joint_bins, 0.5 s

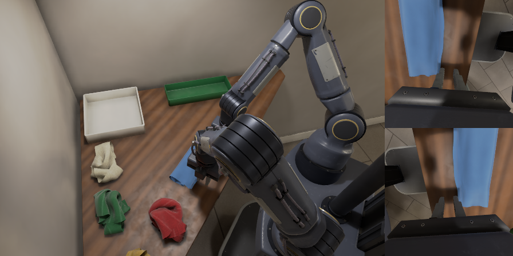R joints -3 44 26 115 -52 48 -22, 383 -56 53, 0 0 -100, 100 0 0, 22. L joints -13 37 5 118 -38 38 -40, 382 104 52, 0 0 -100, -100 0 0, 22. Torso joints 460. Base. Camera 223 521 889, 28 -55 -78, -86 -50 4

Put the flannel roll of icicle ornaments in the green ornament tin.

120 140 131 102 136 142 121 143 140 109 131 130 137 140 115 51 128 128 128 128
